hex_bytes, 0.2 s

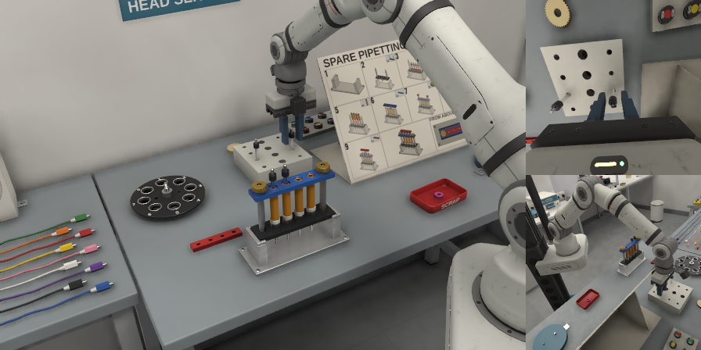R 36 582 1114, 0 100 0, 90 0 44, 28. Base. Camera 665, -3 52 85, 100 6 0

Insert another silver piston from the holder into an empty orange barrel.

800800800800800800EBE800800800
